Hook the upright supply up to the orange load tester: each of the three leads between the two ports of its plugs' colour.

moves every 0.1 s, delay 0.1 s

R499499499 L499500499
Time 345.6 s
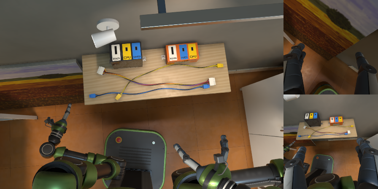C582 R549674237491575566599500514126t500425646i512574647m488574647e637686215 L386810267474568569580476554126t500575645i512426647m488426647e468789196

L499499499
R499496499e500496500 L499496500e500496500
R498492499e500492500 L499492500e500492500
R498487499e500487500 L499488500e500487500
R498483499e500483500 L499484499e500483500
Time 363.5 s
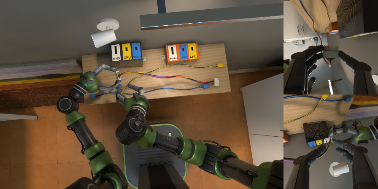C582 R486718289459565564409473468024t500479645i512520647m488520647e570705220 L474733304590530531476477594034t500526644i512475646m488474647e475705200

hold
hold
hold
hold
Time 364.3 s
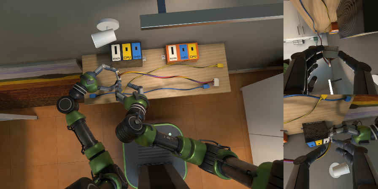C582 R485720292457565562410472467024t500479645i512520647m488520647e569705221 L474733304590530531476477594034t500526644i512475646m488474647e475705200

R485523529498498503500
R486523524
R488520516
R491515510t500504500i500495500m500495500
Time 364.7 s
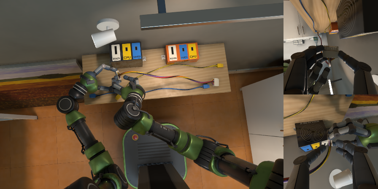C582 R480726300454565560411469466024t500479645i512520647m488520647e566704224 L474733305590530531476477594034t500526644i512475646m488474647e475705200

R494509506t500505500
Rt500505500i500494500m500494500
R500502501t500505500i500494500m500494500
Rt500505500i500494500m500494500
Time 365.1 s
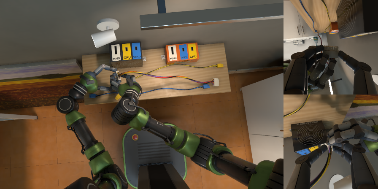C582 R478730303454565560411469466014t500484646i512515647m488515647e564704225 L474733304590530531476477594034t500526644i512475646m488474647e475705200

Rt500501500i500494500m500494500
Rt500501500i500499500m500499500
Rt500516492i500488494m500488494
Rt500531481i500477487m500477487 Lt500481494i500517495m500519493
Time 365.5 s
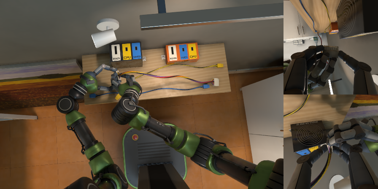C582 R478730303454565560411469466010t500485646i512512648m488512647e564704225 L474733304590530531476477594034t500526644i512475646m488474647e475705200

Rt500539472i500469481m500469481 Lt500484496i500515496m500518494
hold
Lt500483495m500517495
Rt500536474 Lt500481494m500518494
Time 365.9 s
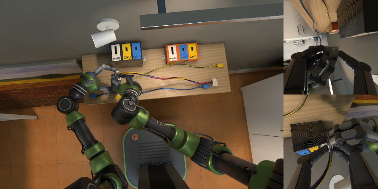C582 R478730303454565560411469466005t500488644i512511646m488510646e564704225 L474733304590530531476477594034t500526645i512475646m488475646e475705200

Lt500480493i500516495
Lt500477492i500518494m500521493
Lt500476491i500520494m500522492
Lt500475490i500521493m500523492
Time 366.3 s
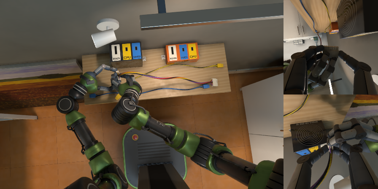C582 R478730303454565560411469466005t500488644i512511646m488510646e564704225 L474733304590530531476477594034t500526645i512475646m488475646e475705200

Lt500480493i500517495m500519494
L500499499t500492498i500506498m500507498
L499499499t500501500i500499500m500499500
Lt500502500i500498500m500498500
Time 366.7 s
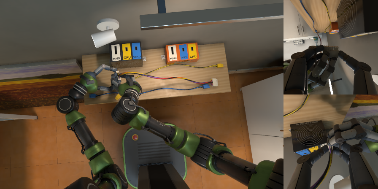C582 R478730303454565560411469466005t500488644i512511646m488510646e564704225 L474733304590530531476477594034t500526644i512475646m488474646e475705200

R501499499500500500500 L498499498t500503500i500498500m500498500
L493499497t500504500i500497500m500497500
L488499495t500509500i500489500m500490500
L482500493t500509501i500490500m500491500
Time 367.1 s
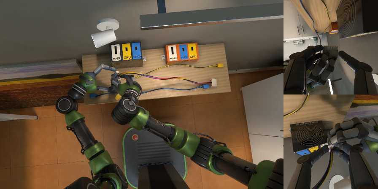C582 R478730303454565560411469466005t500489643i512511646m488511646e564704225 L473733304590530531476477594041t500530645i512472646m488471646e475705200

L479500492i500493500m500494500
L482500494
L489499496
hold
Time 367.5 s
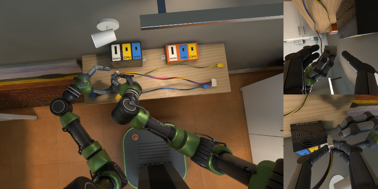C582 R478730303454565560411468466005t500489643i512511646m488511646e564704225 L467733302590530531475477594058t500538646i512463646m488463646e474705202

hold
hold
R499499510498502496500 L493497502500498502500
R496499522496505492500 L485495505500496504500
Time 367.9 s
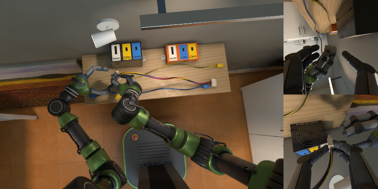C582 R478730304454566560411469466005t500489643i512511646m488511646e563703226 L465733302590530531475477594058t500538646i512463646m488463646e474705203

R493498536493508488500 L476492510500494507500
R491498545491509485500 L472491514500493509500
R490498551491510484500 L471489517501492510500
R491499553492509485500 L473489520501491510500
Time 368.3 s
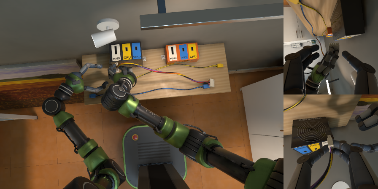C582 R475731315467575558406478475005t500489643i512511646m488511646e553700233 L458731305586537536471475592058t500538646i512463646m488463646e473705204

R494501549494506489500 L477488522501491510500
R497503543496504493500 L481488523500492509500
R499505533 L486488523501493508500
R500505524 L490489521501494507500
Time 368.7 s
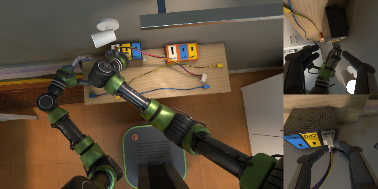C582 R473732330481582554402488483005t500489643i512511646m488511646e538690246 L450728313578545544466471589058t500538646i512463646m488463646e470705207

R500504515 L493490519501494506500
R500501507 L495491516501495505500
L498494511501497504500
hold
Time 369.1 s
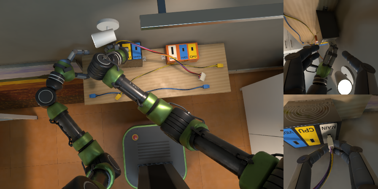C582 R473733336482582554402489484005t500489643i512511646m488511646e535687250 L447725319572549549463468587058t500538646i512463646m488463646e468705209

hold
hold
L501499499
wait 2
R501501499501501500500t500537473i500467480m500468480
R500502500502501500500
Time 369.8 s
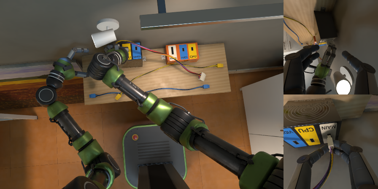C582 R473733336482582554402489484005t500489643i512511646m488511646e535687250 L447725321571550550463467587058t500538646i512463646m488463646e468705210

R500504500
R500504500
R501505499t500533478i500470483m500473485
R501506499t500528483i500474486m500477488
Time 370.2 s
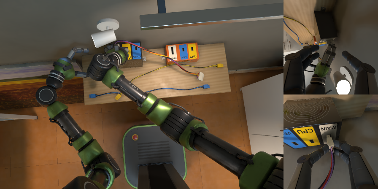C582 R473734336482581556402489484003t500490643i512511647m488509645e535687250 L447725320571550550463467587058t500538646i512463646m488463646e468705210

R502508498
R502510499t500532479i500471483m500474485
R503513499499500500500t500535475i500468480m500471482
R503515498t500536474i500466479m500469481
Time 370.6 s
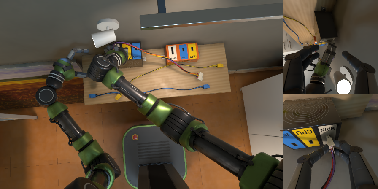C582 R472735336481580557402489484003t500490642i512511647m488510645e535687250 L447724320571550550462467587058t500538646i512463646m488463646e468705210

R504517498498500501500
R505518497
R506518496498501500500
R507518495
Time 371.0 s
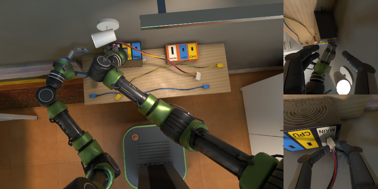C582 R472736336480580557402487484002t500492641i512512647m488511645e535687250 L446725320571550550462467587058t500538646i512463646m488463646e468705210

R506518496498501499500
R506517497
R503512497
R502507498
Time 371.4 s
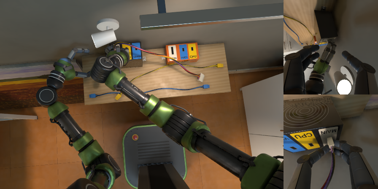C582 R473737336478579558402485484003t500491642i512512647m488510644e536688250 L447724320571550550463467587058t500538646i512463646m488463646e468705210

R502503498
R502500499 L500499500
hold
R501500499
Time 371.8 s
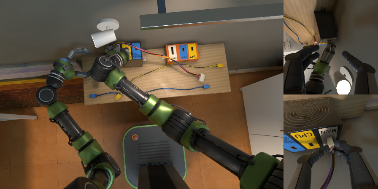C582 R473736336479580557402486484003t500490642i512512647m488510644e536688250 L447725321571550550463467587058t500538646i512463646m488463646e468705210

hold
hold
hold
hold
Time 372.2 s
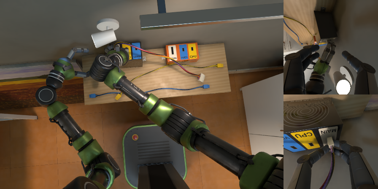C582 R473736336480580556402486484003t500490642i512512647m488510644e536688250 L446724320571550550463467587058t500538646i512463646m488463646e468705210

Rt500531479i500470482m500473486
Rt500515492i500485492m500488495
Rt500496501i500502498m500504501
Rt500490503i500507499m500510502
Rt500489504i500508500m500512503
Rt500490503m500511503
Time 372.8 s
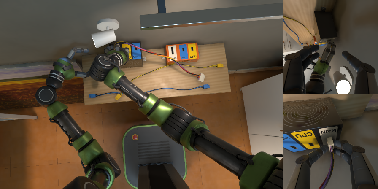C582 R473737336480581556402487485014t500484644i512516646m488514645e536687250 L446724320571550550463467587058t500538646i512463646m488463646e468705210

Rt500497501i500502501m500504501
Rm500499500
Ri500499500
Rt500501499
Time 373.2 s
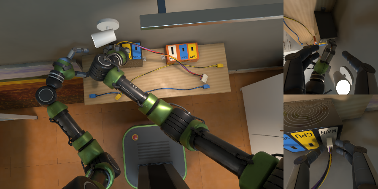C582 R473737336481581556402487485024t500479646i512519647m488520647e536687250 L446724320571550550463467587058t500538646i512463646m488463646e468705210

hold
hold
hold
hold
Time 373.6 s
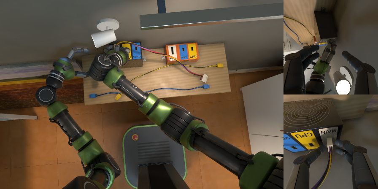C582 R473737336481581556402487485023t500479645i512519647m488519647e535687250 L446724320571550550463467587058t500538646i512463646m488463646e468705210

hold
R503498487 L495494491t500492500i500507500m500507500
R503496473t500496501i500504500m500504500 L489489482t500488500i500512500m500512500
R505495454t500488501i500513500m500513500 L487484471499502502500t500488500i500512500m500512500
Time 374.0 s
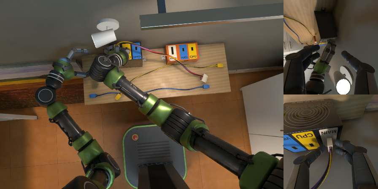C582 R473737335481581556402487485023t500479645i512519647m488519647e536687250 L446724320571550550462467587051t500535646i512466647m488466647e468705210

R506495442501501501500t500483500i500517500m500517500 L491481464498505504500i500512500m500511500
R512495441503507507500 L503483463495509507500t500492498i500505499m500505499
R518495450507515514500 L515487467493511509500t500497500i500502500m500502500
R525493468511523521500 L526493475492513511500t500494498i500504499m500504499
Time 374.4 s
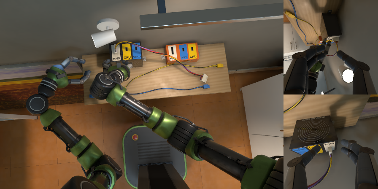C582 R475735318480579558402484488055t500463646i512535647m488535647e542694240 L443719309571555544469468589028t500523645i512477646m488477646e469705208

R530492484513530526500 L532498482492513511500t500486495i500512497m500512497
R536491495514534528500 L534500488493512511500t500497500i500502500m500502500
R540491500514536529500 L533502491494511510500t500491497i500507498m500507498
R544490500514537529500 L531502493496509510500t500508503i500495502m500495502
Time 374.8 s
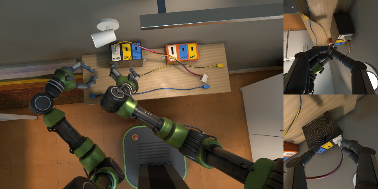C582 R484732313481564575411457514058t500462645i512537647m488537647e552700232 L453718303568567530485473595014t500515643i512483645m488484645e471705205

R548490499514538529500 L529502494496508509500
R551491496513539529500 L526501495497507508500t500508503
R554492495512540528500 L524501496498507507500
R556495494511540527500 L522502497498506506500
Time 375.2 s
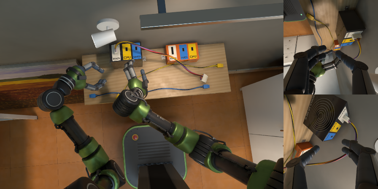C582 R499729313498548588440429537058t500462645i512537647m488537647e562703227 L461719301564574521496476597024t500521645i512480647m488480646e473705203

R558497495510540526500 L521502497498506506500
R560500496509541525500 L520501497498506506500
R562501497508541525500 L520501496499506506500
R562504497507541524500 L520501496499505506500
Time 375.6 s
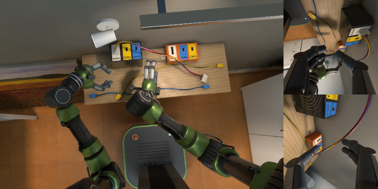C582 R521728312528542587488412546058t500462645i512537647m488537647e573705222 L468720300559579514505479598025t500522646i512480647m488480647e473705202

R561506497507541523500 L521501496499505506500
R560508496506541523500 L522501496499506507500
R559510496506542522500 L525502496500507508500
R557511495505542522500 L527503496500509510500
